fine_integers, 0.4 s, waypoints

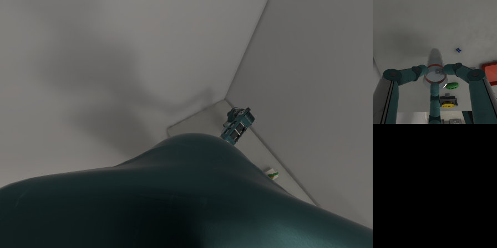R 499 -225 163, 0 0 -100, -99 -12 0, 36, tips 0 -25 152, 23 13 152, -23 13 152. Base. Camera 90 9 962, 42 6 -91, 15 -99 0
49916,-22524,16313,23489,-20858,89,3602,0,-2535,15176,2334,1347,15183,-2307,1332,15220,0,0,0

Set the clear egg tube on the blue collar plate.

47086,-25680,27561,22518,-21858,80,2162,0,-1044,14537,502,287,14248,-257,161,14170,1,2,2
